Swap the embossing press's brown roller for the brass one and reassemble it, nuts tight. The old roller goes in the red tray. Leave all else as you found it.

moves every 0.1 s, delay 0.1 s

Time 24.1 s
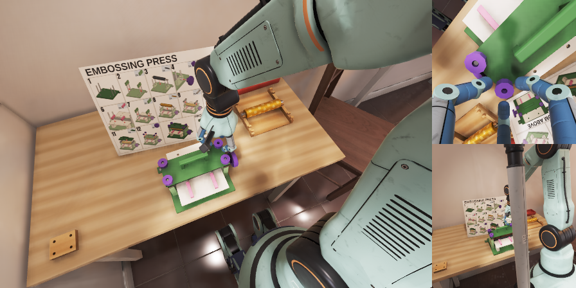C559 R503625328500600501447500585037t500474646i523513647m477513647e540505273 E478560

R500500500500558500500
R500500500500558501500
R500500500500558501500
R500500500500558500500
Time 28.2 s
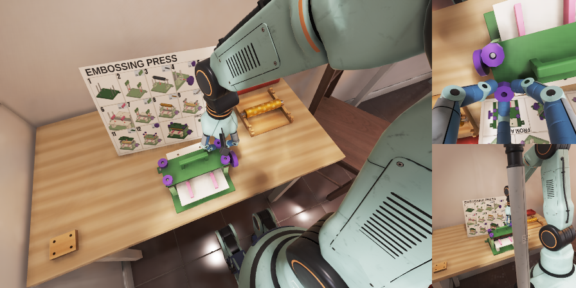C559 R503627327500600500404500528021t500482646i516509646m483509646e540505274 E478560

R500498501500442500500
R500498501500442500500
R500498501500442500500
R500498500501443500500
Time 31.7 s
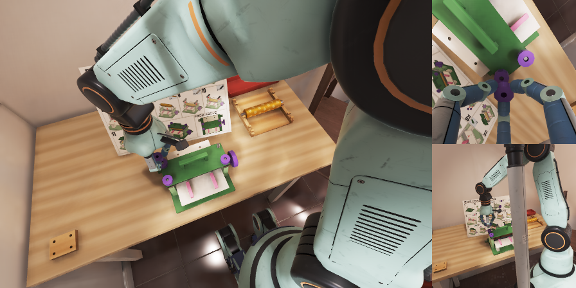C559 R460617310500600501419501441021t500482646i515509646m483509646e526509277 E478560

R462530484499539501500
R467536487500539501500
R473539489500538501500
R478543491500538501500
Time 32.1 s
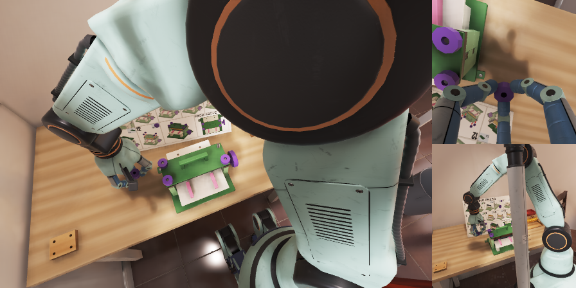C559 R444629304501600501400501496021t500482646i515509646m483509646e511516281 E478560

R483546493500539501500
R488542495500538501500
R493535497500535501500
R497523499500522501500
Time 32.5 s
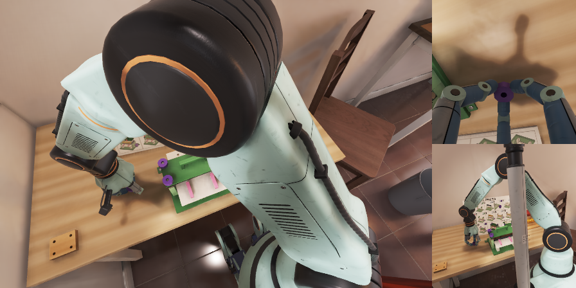C559 R436648300501600501414500551021t500482646i515509646m483509646e497525283 E478560

R499514500t500509496i490495495m512492493
R500507500t500503499i496498499m504497498
R501502500500500500500t500499500i501500500m499501500
Rt500497500i503502500m498501500
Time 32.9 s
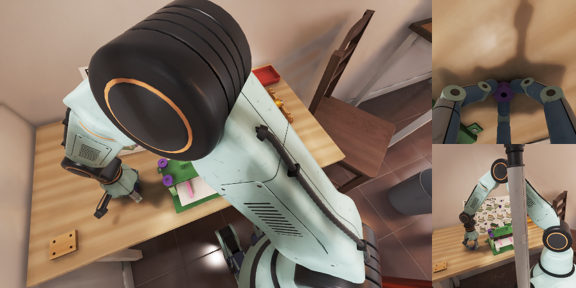C559 R435655300500600501426499567022t500481646i516509646m483510646e493529285 E478560

R500500500t500495500i504502500m496502500
Rt500490500i509505500m492505500
Rt500492500i507504500m493504500
Rm496503500
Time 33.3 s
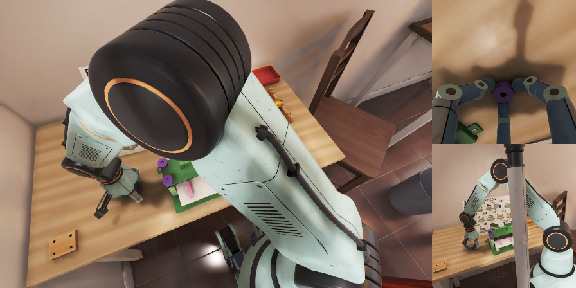C559 R435655300500600501426500567033t500475647i520512646m478512647e493529285 E478560

Rm499501500
hold
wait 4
R500490500500519500500
R501478500500538500500
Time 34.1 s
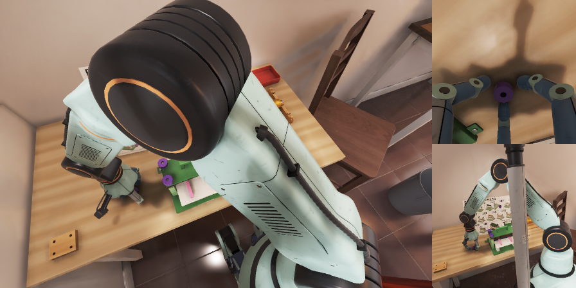C559 R435655300500600501426500567043t500470646i525514646m474515647e493529285 E478560

R505469501500544500500
R511463502500545500500
R518455504500545500500
R524451505500544500500
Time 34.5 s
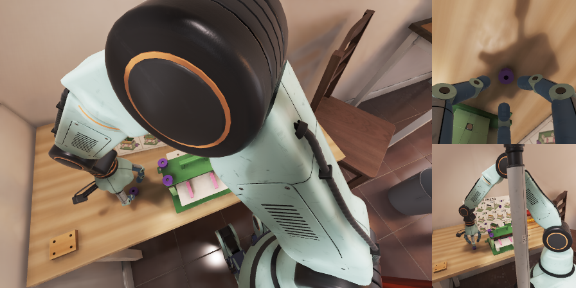C559 R437642301500600501479499598043t500470646i525514646m474515647e501522282 E478560

R533452507500545500500
R540458508499545500500
R548468510499546499500
R553478512500545499500
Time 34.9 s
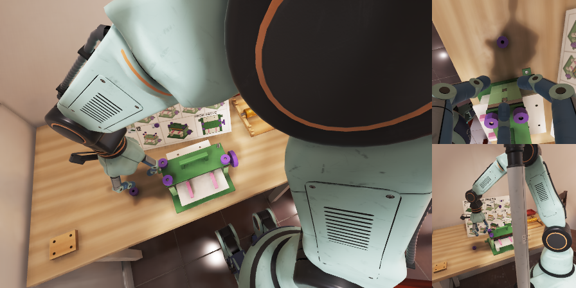C559 R451622303499600501546500589043t500470646i525515646m474515647e520511278 E478560

R556487513500544499500
R558494513500545499500
R558498513500544499500
R560500513500545499500
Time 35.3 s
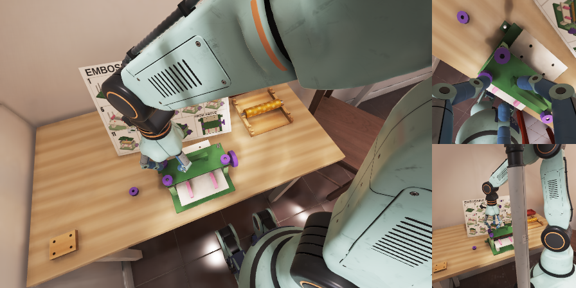C559 R475615308499600500592500540043t500470646i525515646m474515647e538505271 E478560

R559501512500545499500
R557503512500545499500
R543511510500545499500
R526518507500541498500
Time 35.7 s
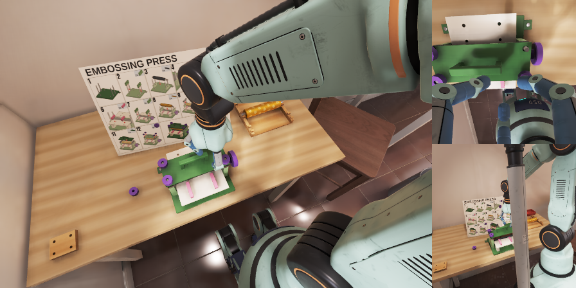C559 R501616313499600500596501473043t500470646i525515646m474515647e550502261 E478560

R512514504500526498500
R504505501
hold
R500500500500500500500
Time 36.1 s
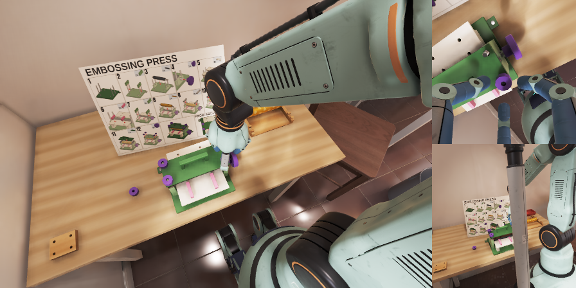C559 R508621315500600500578500437043t500470646i525515646m474515647e549502261 E478560

hold
hold
R499508500
R499515499t500506500i496498500m505497500
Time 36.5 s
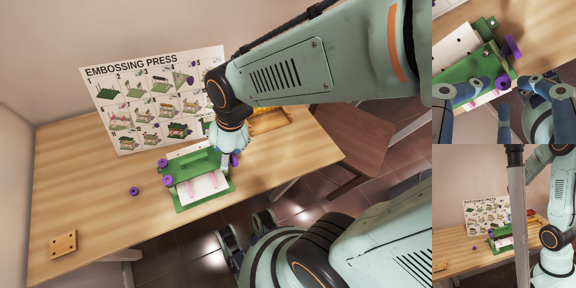C559 R508621315500600500578500437043t500470646i525515646m474515647e549502261 E478560

R499516500t500512500i491495500m510494500
R500514500501500500500t500512500i491495501m510494500
R500508500t500501500i498499500m502499499
Rt500503498i495497498m505497497
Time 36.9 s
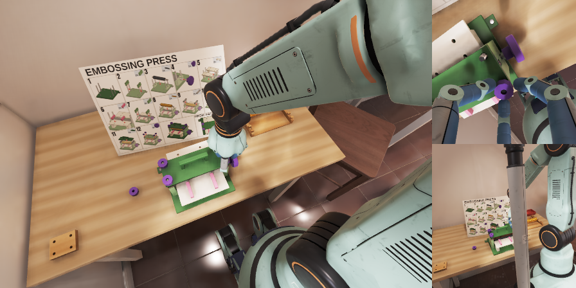C559 R508627315500600500578500437026t500480647i519511647m482510647e546503265 E478560

Rt500509495i490494494m511494494
R500500500t500513494i485491492m516491492
hold
hold
R500500500500476500500
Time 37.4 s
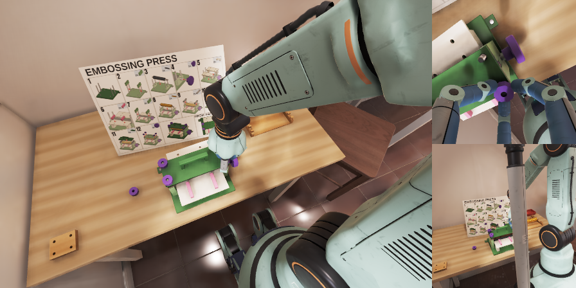C559 R508628315500600501578500437022t500481645i517510645m484510645e545503266 E478560

R500500500500451500500
R500499500500443500500
R500499500500442500500
R500500500500442500500
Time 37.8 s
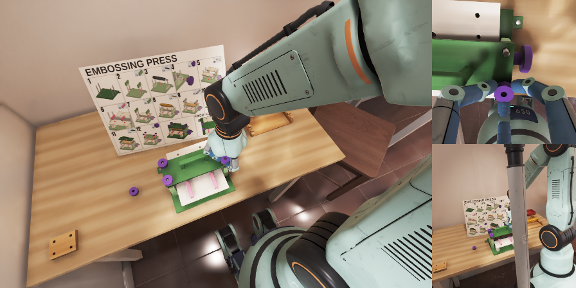C559 R508628315500600501600500501022t500481645i517510645m484509645e545503266 E478560

R500500500500442500500
R500499500500442500500
R500499500500443500500
R500500500500442500500
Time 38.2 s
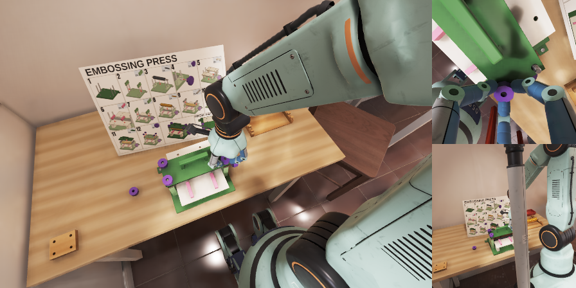C559 R508628315500600500563500578022t500481645i517510645m484509645e545503266 E478560

R500499500500442500500
R500499500500441500500
R500500500500442500500
R500499500500443500500
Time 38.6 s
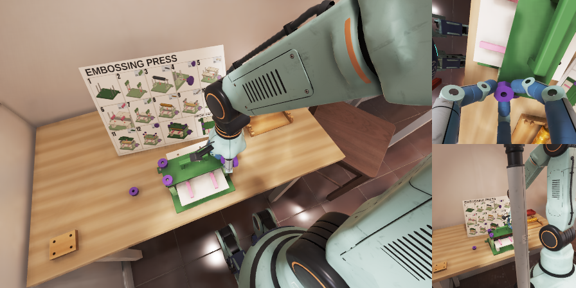C559 R508628315500600500480500598022t500481645i517510645m484509645e545503266 E478560

R500499500500442500500
R500500499500441500500i490489493
R500500500500442499500t500510496i491491494m512492493
R500500500500442500500t500511495i489490493m514491492
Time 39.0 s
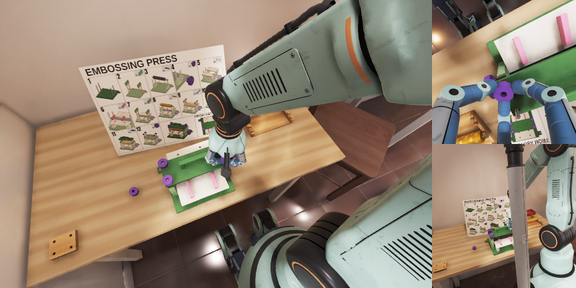C559 R508628315500600500412500547021t500481646i515511645m484509645e545503266 E478560

R500499499500441500500
R501499500501442500500i489490493
R501500500501442500500
R500500500500442500500
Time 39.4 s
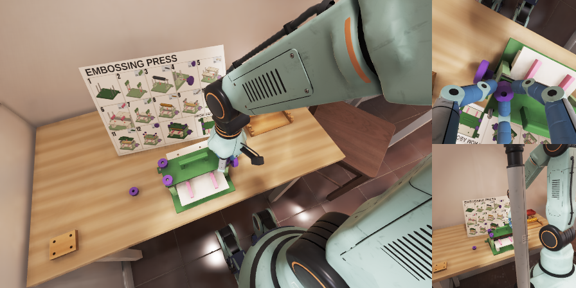C559 R508627315500600500408500461021t500481646i516511645m485509645e545503266 E478560

R500499500500443500500
R501499500500443500500
R501500500501442500500
R500500500501442499500i490489493
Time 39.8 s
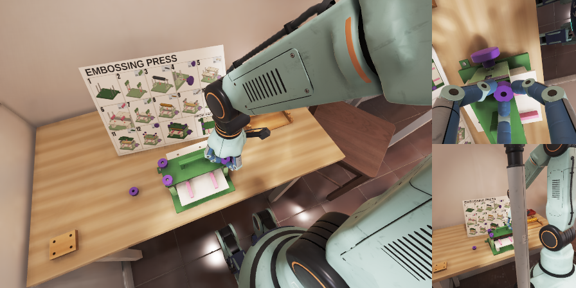C559 R508627315500600500470500405021t500481646i516511645m485509645e545503266 E478560

R500499500500445500500t500509497i492492496m510494495
R500499501500464500500t500503499i497497499m503498499
R500499501500486500500t500499500i500501500m499500500
R500499500500498500500t500497500i502502500m497501500
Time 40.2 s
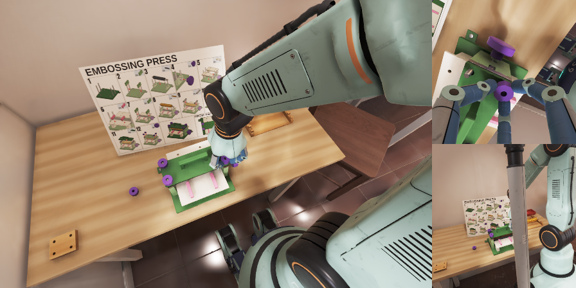C559 R508627315500600500534500406023t500480646i516511646m484510646e545503266 E478560

R500499500500506500500t500496500i503502500m496502500
R500497500500526500500
R500496500500547500500t500498500i502501500m497502500
R500497500500557500500t500498500i503500500m497501500
